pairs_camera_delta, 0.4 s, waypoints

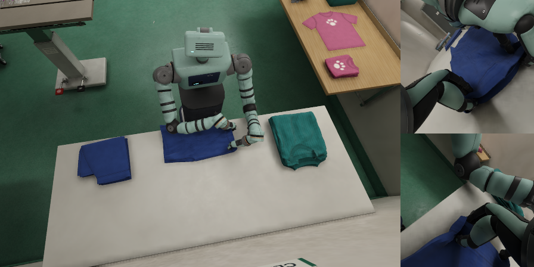R 190 -27 1232, -6 39 92, 99 -11 11, 20, tips 12 19 105, 18 51 106, 4 52 106. L 208 87 1185, -6 39 92, 97 -17 14, 16, tips 13 -25 105, 18 -54 106, 3 -55 105. Base. Camera 1147, 0 -37 -93

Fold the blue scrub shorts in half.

R: position x=-2 y=+1 z=+2 rotation rx=+0.1 ry=+0.4 rz=-0.2 grip=-20 thumb thumb_x=+0 thumb_y=+4 thumb_z=+0 index index_x=+0 index_y=-10 index_z=-1 middle middle_x=+0 middle_y=-9 middle_z=-1 | L: position x=-2 y=+3 z=+3 rotation rx=+0.2 ry=+0.3 rz=-0.2 grip=-11 thumb thumb_x=-1 thumb_y=-7 thumb_z=+0 index index_x=+0 index_y=+1 index_z=-1 middle middle_x=+0 middle_y=+6 middle_z=+0 | base forward=+0 left=+0 turn_left=+0.0
